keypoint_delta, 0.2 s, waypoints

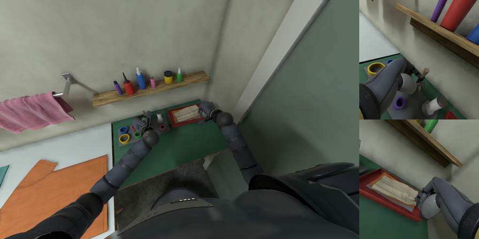R 126 576 479, -19 91 37, -27 -41 87, 0, tips 21 44 80, 18 48 124, 6 44 74, -10 40 66, -23 39 59. L -198 556 429, 14 53 84, 99 0 -17, 3, tips 16 -35 124, 16 -61 125, 6 -45 63, -11 -43 56, -22 -42 51. Base. Camera 652, 0 81 59, 100 0 0

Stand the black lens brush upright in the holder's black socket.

Rt500500501i500499500m500500501r500500501l500500500 L499503500496500501504500499t500490497i501508498m500500500r500500500l500500500 B500500500
